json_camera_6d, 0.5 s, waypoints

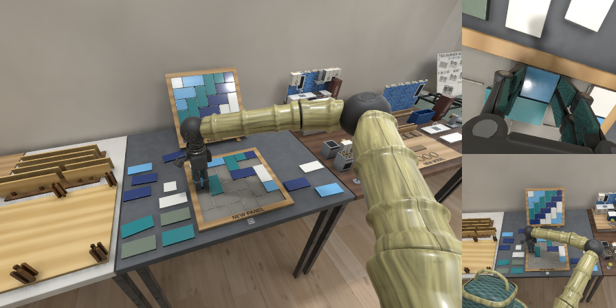R -119 102 812, 1 78 63, -32 -59 74, 53. Base. Camera 624, 0 -78 -63
{"arm": {"position": [-0.119, 0.102, 0.812], "rotation": [-0.948, 0.203, -0.244, -0.318, -0.593, 0.740], "gripper": 0.053}, "base": [0.000, 0.000, 0.000]}

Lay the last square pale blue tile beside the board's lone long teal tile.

{"arm": {"position": [-0.119, 0.100, 0.810], "rotation": [-0.948, 0.203, -0.244, -0.318, -0.594, 0.739], "gripper": 0.056}, "base": [0.000, 0.000, 0.000]}
